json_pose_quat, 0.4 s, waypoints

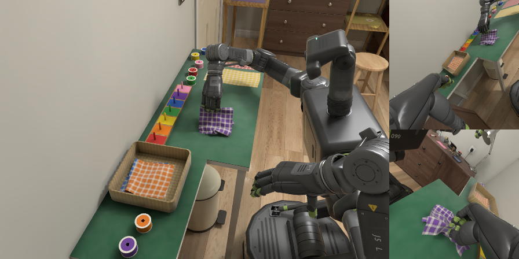R 448 -218 893, 0 0 -100, 5 100 0, 0, tips 16 40 124, 21 54 125, 4 51 122, -12 62 122, -28 65 109. L 286 335 1083, 0 0 -100, -86 52 0, 96, tips 15 12 123, 21 -106 124, 4 -106 125, -13 -107 122, -28 -104 102. Base. Camera 446 702 1598, 7 -74 -67, -100 -9 -1
{"right": {"position": [0.448, -0.218, 0.893], "rotation": [0.000, 0.026, 1.000, 0.000], "gripper": 0.000, "thumb": [0.016, 0.040, 0.124], "index": [0.021, 0.054, 0.125], "middle": [0.004, 0.051, 0.122], "ring": [-0.012, 0.062, 0.122], "little": [-0.028, 0.065, 0.109]}, "left": {"position": [0.286, 0.335, 1.083], "rotation": [0.002, 0.492, -0.871, 0.001], "gripper": 0.096, "thumb": [0.015, 0.012, 0.123], "index": [0.021, -0.106, 0.124], "middle": [0.004, -0.106, 0.125], "ring": [-0.013, -0.107, 0.122], "little": [-0.028, -0.104, 0.102]}, "base": [0.000, 0.000, 0.000]}

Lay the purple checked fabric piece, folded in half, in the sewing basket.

{"right": {"position": [0.453, -0.141, 1.021], "rotation": [0.001, 0.062, 0.998, 0.000], "thumb": [0.017, 0.043, 0.123], "index": [0.021, 0.050, 0.123], "middle": [0.005, 0.050, 0.122]}}
